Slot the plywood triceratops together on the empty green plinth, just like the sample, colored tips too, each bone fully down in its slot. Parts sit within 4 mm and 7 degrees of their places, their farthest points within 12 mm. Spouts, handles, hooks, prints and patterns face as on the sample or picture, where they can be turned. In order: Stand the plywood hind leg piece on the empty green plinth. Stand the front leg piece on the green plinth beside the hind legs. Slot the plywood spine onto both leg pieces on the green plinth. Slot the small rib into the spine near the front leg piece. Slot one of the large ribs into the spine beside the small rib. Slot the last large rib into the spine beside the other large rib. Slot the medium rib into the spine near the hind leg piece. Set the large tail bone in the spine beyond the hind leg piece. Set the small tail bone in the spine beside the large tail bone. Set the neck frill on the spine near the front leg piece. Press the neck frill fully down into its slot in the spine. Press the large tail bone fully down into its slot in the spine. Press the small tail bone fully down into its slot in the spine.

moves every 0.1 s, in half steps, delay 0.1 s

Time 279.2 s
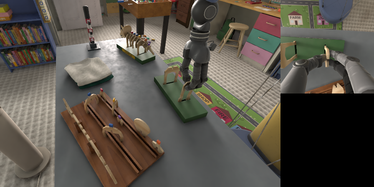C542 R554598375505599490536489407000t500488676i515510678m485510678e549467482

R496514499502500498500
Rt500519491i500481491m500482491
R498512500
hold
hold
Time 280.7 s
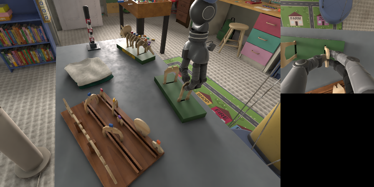C542 R553598374505599490535489407000t500488676i515510678m485510677e549467482

R498512500501498494500
R496514501500498492500
R496514501500498492500
R496514501500498492500
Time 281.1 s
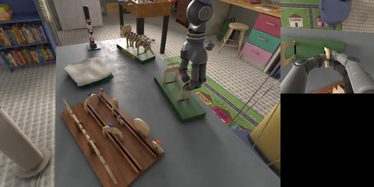C542 R553598374510599491536488408000t500488676i515511678m485509677e549468482

R496514501501498494500
R496520501501498496500
R498526500
R498530500500500498500t500521490i500482492m500484493
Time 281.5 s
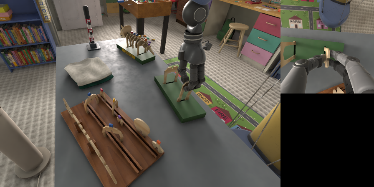C542 R553600374514599492537487408000t500488676i515511678m485509677e548469481

R498524500
R498518500
hold
hold
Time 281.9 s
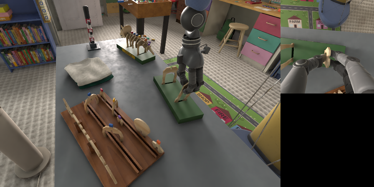C542 R553602374514599491536486408000t500488676i515511678m485509677e548471481

hold
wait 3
R500504500502500498500
R498500500
R498500500501500496500
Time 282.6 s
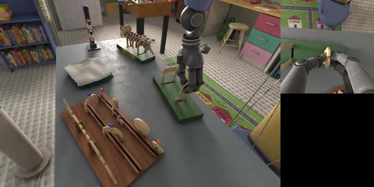C542 R553602374515598491536486408000t500488676i515511678m485509677e548471481

R496498501501500496500
R496498499501500494500
R496498499501500494500e500490490
R498500500503500495500e498490490
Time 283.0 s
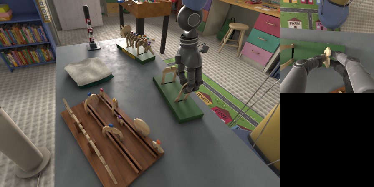C542 R552601374519598492535485408000t500488676i515511678m485509677e547471480

R498498498503500495500
R498500498503500493500
R496500501
R496498501501500496500
